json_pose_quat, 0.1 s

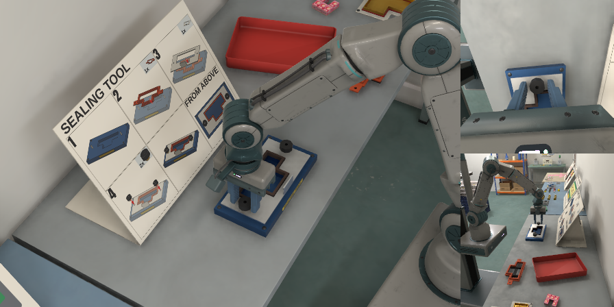R 466 160 49, -1 1 -100, 100 10 -1, 37. Base. Camera -48 834 1194, 41 -50 -76, -80 -60 -3
{"arm": {"position": [0.466, 0.160, 0.049], "rotation": [0.006, -0.672, -0.740, 0.000], "gripper": 0.037}, "base": [0.000, 0.000, 0.000]}

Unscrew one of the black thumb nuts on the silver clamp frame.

{"arm": {"rotation": [0.003, -0.843, -0.537, 0.001]}, "base": [0.000, 0.000, -0.001]}
